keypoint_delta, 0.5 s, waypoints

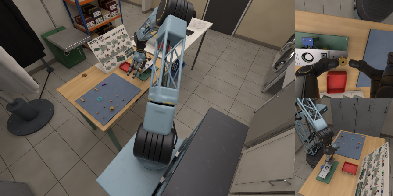R -65 779 878, -6 99 -9, -57 -11 -81, 25, tips 0 -25 158, 30 124 157, 0 23 160, -30 123 159. Base. Camera 863, 0 81 59, 100 0 0

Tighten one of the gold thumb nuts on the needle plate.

R500501501494499492506502509t500503500i500500500m500493500r500502498 B500500500
